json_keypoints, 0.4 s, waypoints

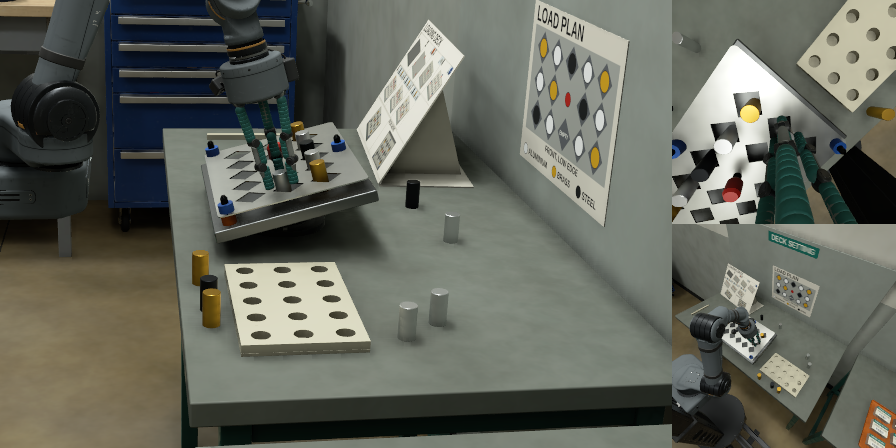R 467 -57 944, 27 -6 -96, -14 -99 3, 31. Base. Camera 224 -1792 1483, 18 93 -33, 98 -18 5
{"arm": {"points": [434.5, -49.3, 1059.1, 470.1, -31.7, 943.0, 463.1, -82.1, 944.4]}, "base": [0.0, 0.0, 0.000]}

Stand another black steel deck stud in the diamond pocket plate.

{"arm": {"points": [434.6, -48.7, 1059.3, 470.5, -29.2, 943.1, 462.7, -84.1, 944.7]}, "base": [0.0, -0.2, 0.000]}
